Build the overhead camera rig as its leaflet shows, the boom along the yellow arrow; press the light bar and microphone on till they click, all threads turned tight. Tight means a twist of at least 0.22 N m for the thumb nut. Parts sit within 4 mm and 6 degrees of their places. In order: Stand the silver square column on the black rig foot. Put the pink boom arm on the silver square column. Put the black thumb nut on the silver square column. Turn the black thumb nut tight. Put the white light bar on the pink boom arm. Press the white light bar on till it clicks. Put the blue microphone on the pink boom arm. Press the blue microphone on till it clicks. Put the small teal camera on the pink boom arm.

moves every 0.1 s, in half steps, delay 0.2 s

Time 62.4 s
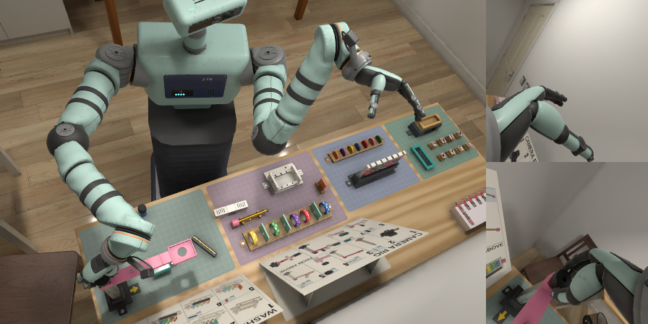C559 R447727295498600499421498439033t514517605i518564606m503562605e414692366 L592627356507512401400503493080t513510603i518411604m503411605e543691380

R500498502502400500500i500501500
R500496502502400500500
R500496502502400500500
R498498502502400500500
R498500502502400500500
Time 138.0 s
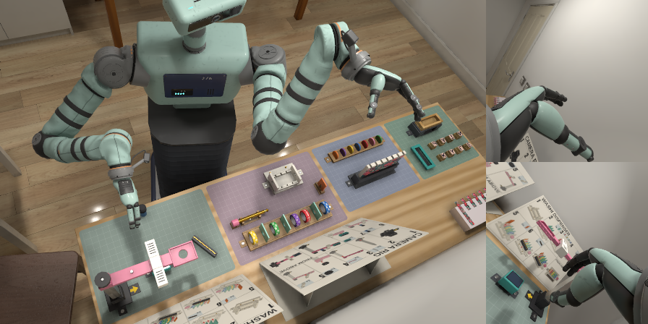C559 R457740338505589455540457419041t512513605i518566605m504566605e383746399 L591627355507513401400503493080t513510603i518411604m503411605e544691380

R498518529501468514500
R500518529499466515500
R500518529499466515500
R498518529499468516500
R498516529499468516500
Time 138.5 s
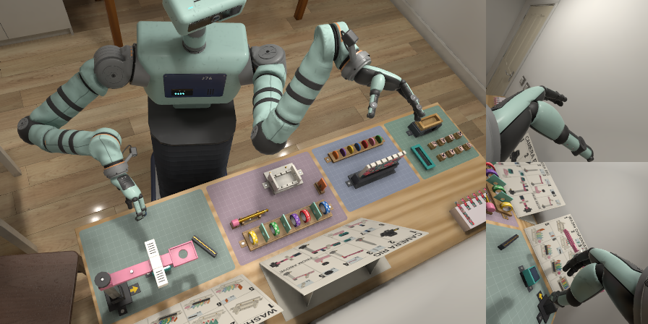C559 R457746345506590456569464437041t512513605i518566605m504566605e373740406 L591627355507512401400503493080t513510603i518411604m503411605e544691380

R498518529499466515500e481480516
R499518527499466515500e484482513
R499518527499468516500
R498516529499468516500
R498518529499468515500
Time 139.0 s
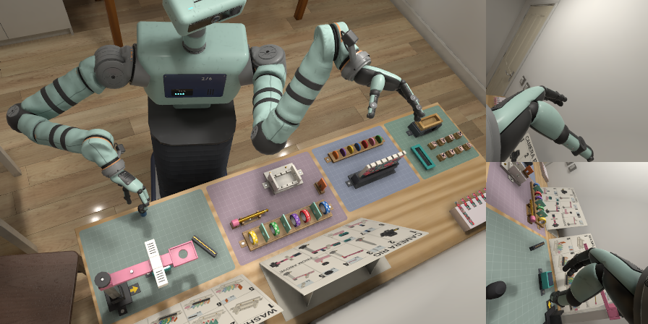C559 R456752353506590456590476463041t512513605i518566605m504566605e368733410 L591627355507513401400503493080t513510603i518411604m503411605e544691380

R498518529499468515500
R498518529499466516500
R499520527499466516500
R499522525499470515500
R501524522501472514500
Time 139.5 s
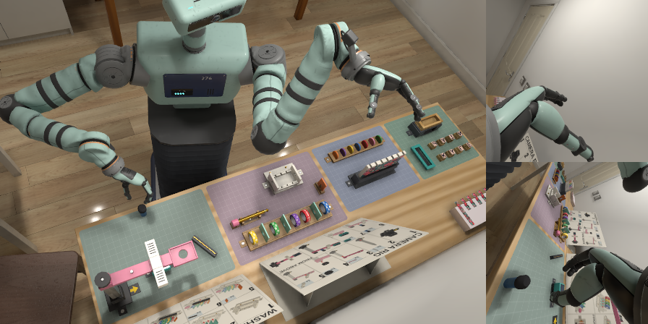C559 R455758360506590457599490493041t512513605i518566605m504566605e365727411 L591627355507512401400503493080t513510603i518411604m503411605e544691380

R501532516500478512500
R502536508499486506500e508528500
R501522504500494502500
hold
hold
